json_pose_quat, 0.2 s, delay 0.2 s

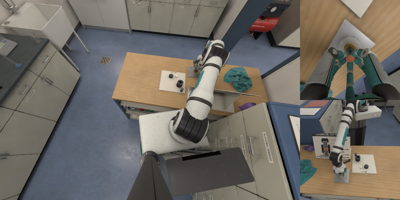R 649 -400 80, 0 0 -100, 81 -58 0, 20, tips 0 -18 146, 18 -6 147, 11 15 146, -10 14 146, -16 -6 147. Base. Camera 2 176 934, 40 -6 -92, -15 -99 0
{"arm": {"position": [0.649, -0.400, 0.080], "rotation": [0.001, -0.890, -0.456, 0.000], "gripper": 0.020, "thumb": [0.000, -0.018, 0.146], "index": [0.018, -0.006, 0.147], "middle": [0.011, 0.015, 0.146], "ring": [-0.010, 0.014, 0.146], "little": [-0.016, -0.006, 0.147]}, "base": [0.000, 0.000, 0.000]}

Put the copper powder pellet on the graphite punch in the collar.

{"arm": {"position": [0.648, -0.400, 0.076], "rotation": [0.000, -0.890, -0.455, 0.000], "gripper": 0.005, "thumb": [0.000, -0.009, 0.141], "index": [0.002, -0.001, 0.138], "middle": [0.003, 0.003, 0.139], "ring": [-0.001, 0.003, 0.138], "little": [-0.002, -0.002, 0.138]}}
